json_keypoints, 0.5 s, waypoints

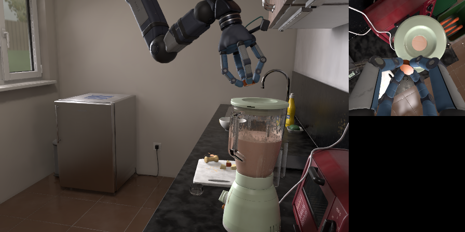R 93 -477 1202, 8 -36 -93, -78 56 -28, 25, tips 0 -21 146, 19 0 146, 0 19 146, -18 0 146. Base. Camera -566 -1031 1271, 59 78 -20, 80 -60 1
{"arm": {"points": [83.7, -433.3, 1313.3, 110.4, -489.1, 1208.0, 75.2, -464.1, 1195.4], "thumb": [0.0, -21.4, 145.8], "index": [18.7, 0.0, 145.5], "middle": [0.3, 19.5, 145.8], "ring": [-18.5, -0.3, 146.1]}, "base": [0.0, 0.0, 0.000]}

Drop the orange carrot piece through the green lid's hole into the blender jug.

{"arm": {"points": [60.1, -498.8, 1289.6, 77.4, -548.1, 1180.5, 53.7, -530.9, 1173.2], "thumb": [0.0, -14.1, 142.6], "index": [8.2, 1.1, 140.6], "middle": [-0.6, 9.3, 141.5], "ring": [-6.0, -0.2, 140.5]}}
